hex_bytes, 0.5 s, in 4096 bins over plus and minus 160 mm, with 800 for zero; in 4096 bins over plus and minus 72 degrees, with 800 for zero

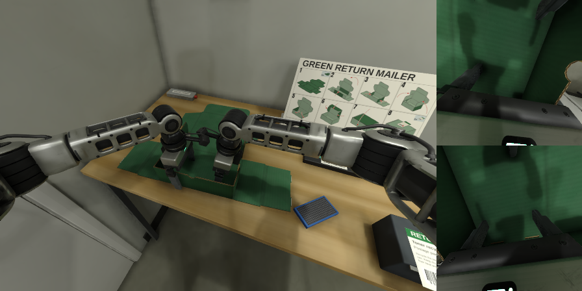R 9 483 337, -14 99 4, 25 0 97, 94. L -109 482 337, 9 99 -5, -25 -2 -97, 108. Base. Head 1 47. Camera 1349, 0 73 69, 100 0 0

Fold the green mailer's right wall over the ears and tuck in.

7F8B2462082E78E81C2537F98018077FA8017FA188800800800800800
